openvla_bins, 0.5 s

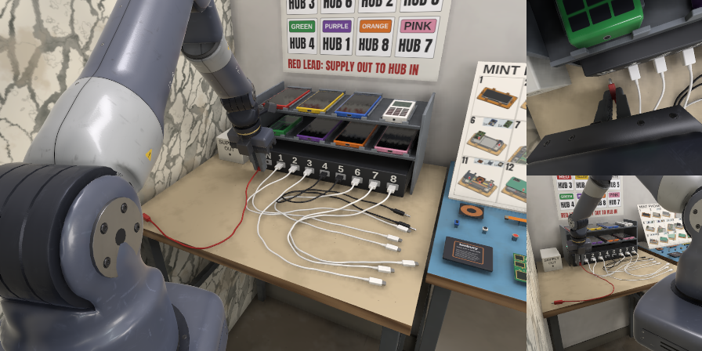R -9 -27 941, 22 69 69, 87 19 -46, 10. Base. Camera 471, -7 -87 -49

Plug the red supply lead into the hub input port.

132 124 133 128 128 128 0 128 128 128
